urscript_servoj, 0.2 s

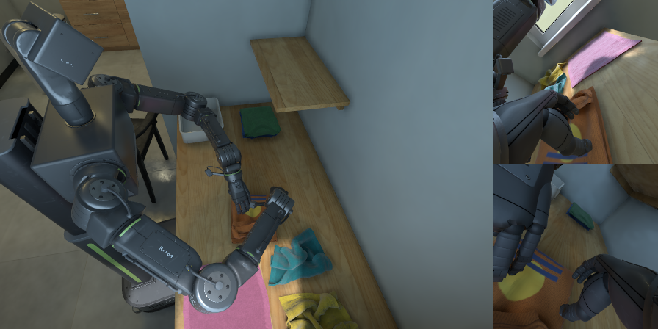R joints 58 50 -72 93 86 -50 -27, 534 -170 66, 0 0 -100, 48 88 0, 45, tips 12 10 104, 18 68 105, 4 68 105, -11 69 102, -23 70 92. L joints 62 13 -85 97 63 -54 -1, 404 -136 66, 0 -1 -100, -11 99 -1, 45, tips 13 -11 105, 17 -68 105, 3 -68 105, -10 -69 102, -23 -70 92. Torso joints 712. Base. Camera 288 -561 864, 21 59 -78, 95 -32 2
servoj([1.0119, 0.8763, -1.2524, 1.6247, 1.4996, -0.8719, -0.4742]) # right
rq_move(112) # right
set_thumb([0.012, 0.010, 0.104]) # right
set_index([0.018, 0.068, 0.105]) # right
set_middle([0.004, 0.068, 0.105]) # right
set_ring([-0.011, 0.069, 0.102]) # right
set_little([-0.023, 0.070, 0.092]) # right
servoj([1.0736, 0.2221, -1.4835, 1.6928, 1.0966, -0.9461, -0.0214]) # left
rq_move(113) # left
set_thumb([0.013, -0.011, 0.105]) # left
set_index([0.017, -0.068, 0.105]) # left
set_middle([0.003, -0.068, 0.105]) # left
set_ring([-0.010, -0.069, 0.102]) # left
set_little([-0.023, -0.070, 0.092]) # left
set_torso([0.712])
set_base([0.000, 0.000, 0.0000])

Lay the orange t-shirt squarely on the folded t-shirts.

servoj([1.0027, 0.8096, -1.2727, 1.5931, 1.4431, -0.8462, -0.4284]) # right
rq_move(111) # right
set_index([0.018, 0.069, 0.106]) # right
servoj([1.0634, 0.3002, -1.5040, 1.7159, 1.1229, -0.9046, -0.0735]) # left
rq_move(114) # left
set_middle([0.004, -0.068, 0.105]) # left
set_little([-0.024, -0.070, 0.092]) # left
set_base([0.000, 0.000, -0.0003])
